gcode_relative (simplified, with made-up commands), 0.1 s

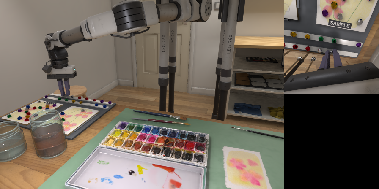R 475 -528 28, -1 -1 -100, 28 -96 0, 13. Base. Camera 1180 48 350, -88 -28 -37, -29 96 -3

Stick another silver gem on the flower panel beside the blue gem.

G91 G1 X6.8 Y4.4 Z2.8 A0.0 B0.0 C0.0 S0.0
